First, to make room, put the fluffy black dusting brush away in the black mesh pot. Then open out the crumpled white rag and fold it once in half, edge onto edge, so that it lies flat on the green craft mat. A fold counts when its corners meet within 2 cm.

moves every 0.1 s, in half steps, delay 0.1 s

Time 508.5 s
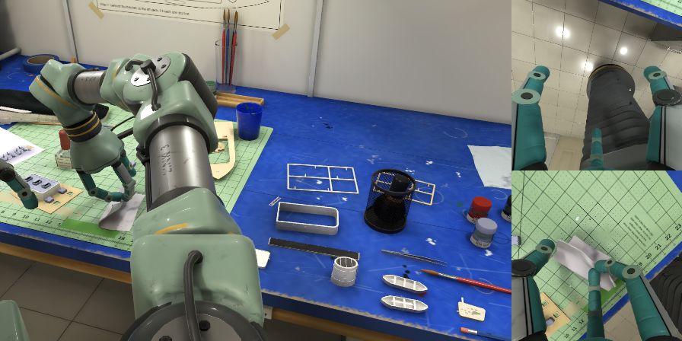C533 R440635430527596509497510401043t500425647i507501644m494499642e476561380 L411595361500600500586500550142t500582647i571459647m429459647e361535311

hold
R505500495
R511504496
R515510495
R515514495
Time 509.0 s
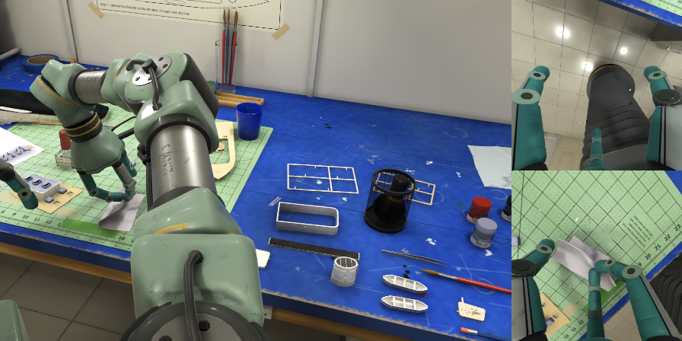C533 R441636430527596509497510401043t500425647i507501644m494499642e478561380 L411595361500600500586500550142t500582647i571459647m429459647e361535311

R514516492
R509516493
R507516493
R505514493
hold
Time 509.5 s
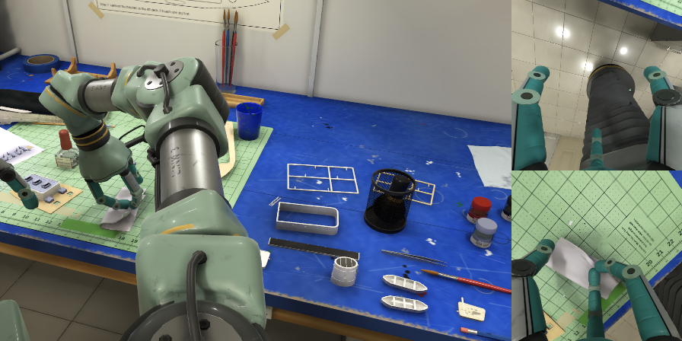C533 R444640429527596509497510401043t500425647i507501644m494499642e480563381 L411595361500600500586500550142t500582647i571459647m429459647e361535311

hold
R501498496
hold
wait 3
Ri509508503
Ri509508502
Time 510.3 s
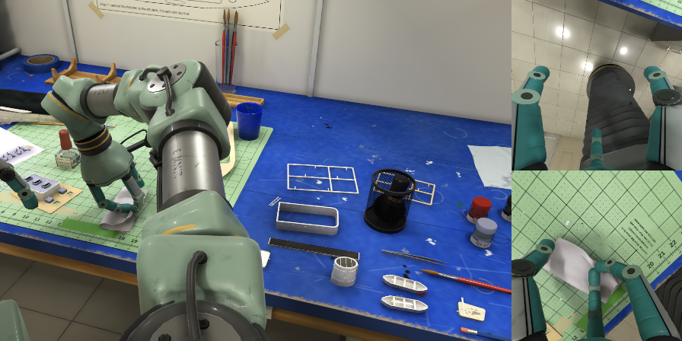C533 R444641429527596509497510401043t500425647i508501644m495499642e480564381 L411595361500600500586500550142t500582647i571459647m429459647e361535311

Ri509509501
Ri511507501
Ri509506501
hold
Rm501500500
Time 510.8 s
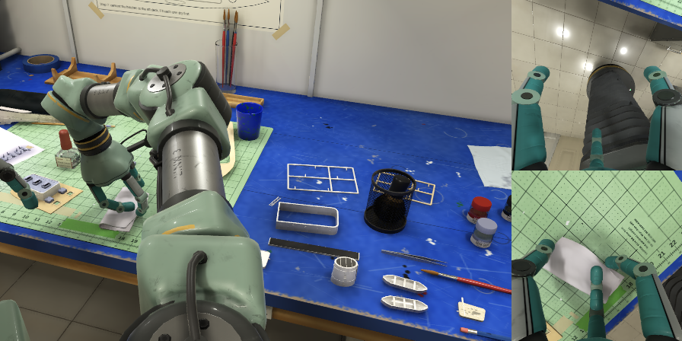C533 R444641429527596509497510401052t500425647i522513646m501499639e480564381 L411595361500600500586500550142t500582647i571459647m429459647e361535311

hold
Ri501500500
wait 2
R501482496t500524500i519511500m467519508
R501466494t500516500i527515500m450529508
R508444477t500502499i530518500m452528507
R518432452t500483499i527516499m457525500
